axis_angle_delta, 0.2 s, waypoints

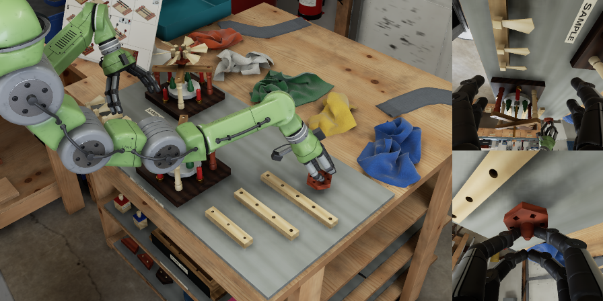R 705 -400 940, 43 -32 -85, 60 80 0, 15, tips 18 -15 146, 18 16 147, -18 7 144, -18 -7 143. L 493 141 1007, 4 -50 -87, 100 8 0, 126, tips 18 71 147, 18 -71 147, -18 -71 147, -18 71 147. Base. Camera -177 -999 1885, 51 57 -64, 73 -68 -2

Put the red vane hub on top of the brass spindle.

right position: -1.0 1.4 4.8; rotation: 0.01 0.05 1.00 2.5; gripper: 0.0; thumb: 0.0 1.0 -0.4; index: 0.0 -1.4 -0.5; middle: 0.0 -0.4 -0.2; ring: 0.0 0.4 -0.2
left position: 0.0 0.0 0.0; gripper: 12.5; thumb: 0.0 0.0 0.0; index: 0.0 0.0 0.0; middle: 0.0 0.0 0.0; ring: 0.0 0.0 0.0
base: 0.0 0.0 0.0
